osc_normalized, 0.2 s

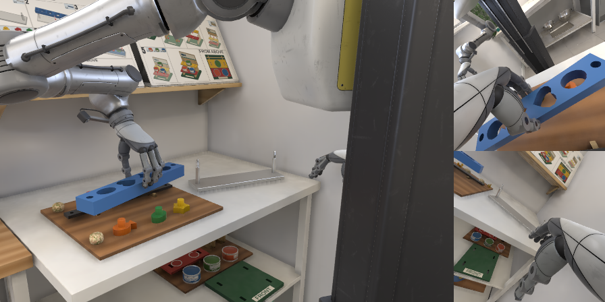R 357 -159 62, 31 12 -94, 88 33 34, 104, tips 9 -10 133, 25 112 135, 7 113 135, -11 113 131. L 409 374 109, 0 1 -100, 72 69 1, 51, tips 13 -16 134, 25 -83 135, 7 -84 135, -11 -84 131. Base. Camera -486 400 415, 93 -27 -25, -28 -96 2

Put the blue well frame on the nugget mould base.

[0.002, 0.000, -0.001, 0.000, 0.000, 0.000, -1.00, 0.000, 0.000, 0.000, 0.000, 0.000, 0.000, 0.000, 0.000, 0.000, 0.000, 0.000, 0.000, 0.070, -0.120, 0.053, -0.013, 0.008, 0.234, 0.30, 0.000, 0.000, 0.000, 0.000, 0.000, 0.000, 0.000, 0.000, 0.000, 0.000, 0.000, 0.000, 0.000, 0.000, 0.000]
